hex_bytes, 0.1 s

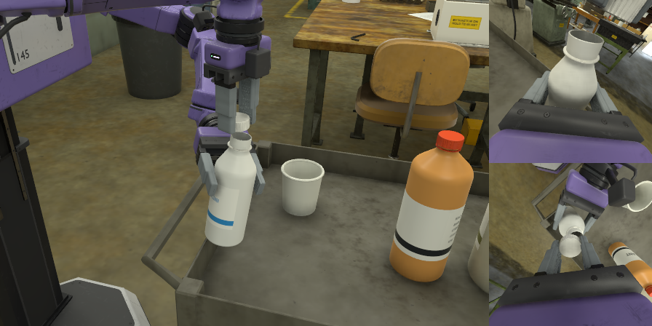R -5 286 635, -1 100 0, 64 1 77, 38. L -6 402 630, 26 26 -93, -94 -15 -31, 72. Camera 1377, 1 50 87, 100 -2 0

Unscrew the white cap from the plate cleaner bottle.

800800800800800800B228027B678B81F804721589
